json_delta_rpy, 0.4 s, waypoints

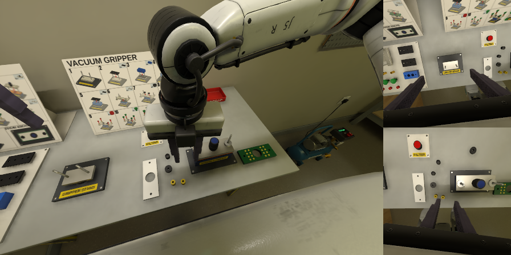R 297 -43 975, 0 1 -100, -16 -99 -1, 38. L 401 331 1083, 0 0 -100, 0 -100 0, 128. Base. Head -14 51. Camera 144 -19 1286, 61 -15 -78, -24 -97 0

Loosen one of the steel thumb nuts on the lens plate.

{"right": {"position": {"x": 40.4, "y": -39.7, "z": 9.4}, "rotation": {"roll": -0.2, "pitch": 0.1, "yaw": -48.5}}, "left": {"position": {"x": 0.0, "y": 0.1, "z": 0.0}}, "head": {"pan": 0.0, "tilt": -0.2}}
